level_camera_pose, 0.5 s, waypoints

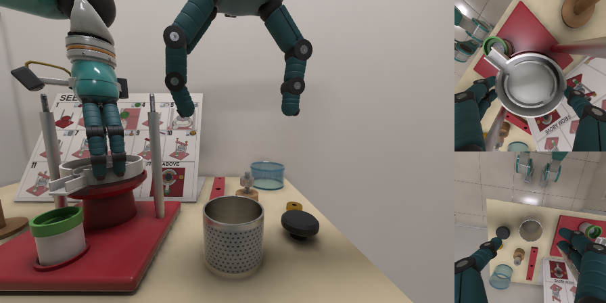R 13 -21 184, 1 100 0, -98 1 -18, 92, tips 0 -55 145, 12 54 147, -12 54 146. L -202 61 283, 0 100 0, -63 0 77, 105, tips 0 62 146, 12 -60 147, -12 -59 147. Base. Head 4 9. Camera 182, 0 16 99, 100 0 0
R503495296501600500402501482092t500500500i500500500m500500500 L449515321500600500437500577105t500500500i500500500m500500500 B500500500 E500500

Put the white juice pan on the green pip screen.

R503495296501600500402501482093 L450518321500600500437500577090t500483502i500512501m500514501
